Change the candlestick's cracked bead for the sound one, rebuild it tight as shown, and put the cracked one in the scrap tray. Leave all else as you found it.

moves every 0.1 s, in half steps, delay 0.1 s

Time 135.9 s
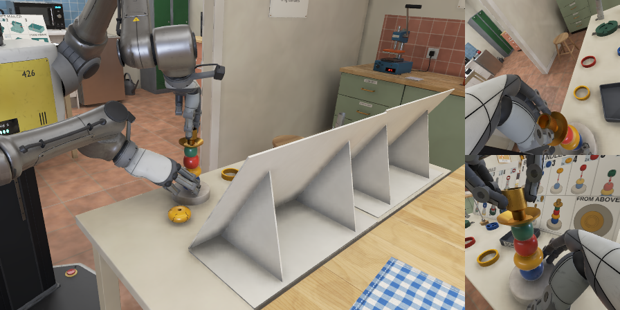C523 R471609446535576555586497449078t511504634i526598636m506598635r489544571e388563357 L477574450500600500479500402020t515470634i526433636m506436635r489456564e433476491

L502500500500604500500t501485496e512474575
R500514500 L502502500500604500500t501485496i498508497r500499498e546494601
Rm495503501 L500500498498604500500t501485496e567514620
R500514500 L500500500498604502500t501485496r500499499e578536632
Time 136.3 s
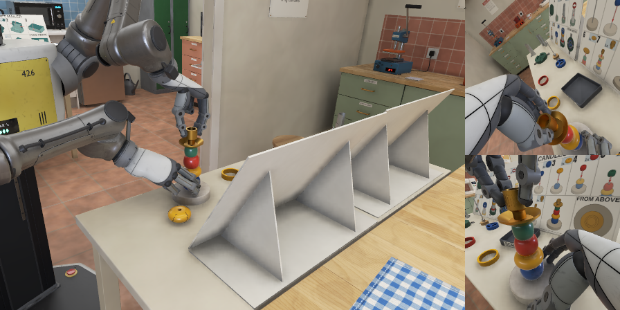C523 R471609446535576555586497449078t511504634i526598636m506599635r489544571e388563357 L478574450500600501416501446019t515469634i526433636m506435636r489455561e441474511

L500500498498604502500t501486496i499509497r500499499
Rm496503501 L498500498498606502500t500486496m500506497
Rm496503501 L496500497498606502500t500486496e556564629
R498512500 L496500499496604501500t500486496
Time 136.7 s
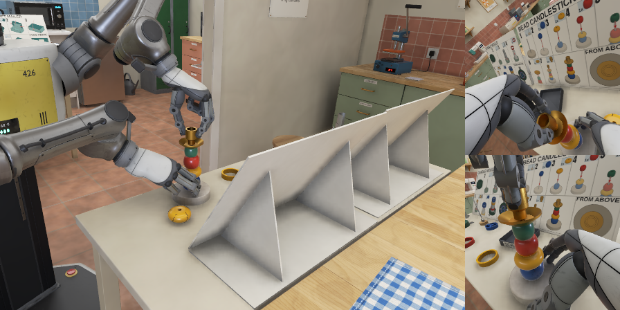C523 R471609446535576554586497449078t511504634i526598636m506598635r489544571e388563357 L478574450500600502401500511019t515469634i526432636m506435636r489454560e450480531

L498502500496604501500t500487496
L496500499498600502500t500487496
L496500497498590502500t500486496e499518544
Rm497503501 L496500497498580502500t500487496e500512522
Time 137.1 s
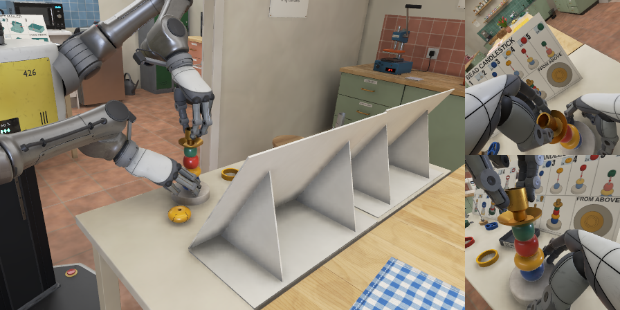C523 R471609446535576554586497449077t511504634i526598636m506598635r489544571e388563357 L478574450501600501442499582019t515469634i526432636m506435635r489454560e456492554

L496500497500574502500t500486496e519536517
L496500497500574502500t500486496e542568517
L496500499500576502500t500486497e551586510
L496500499500584500500t500486497
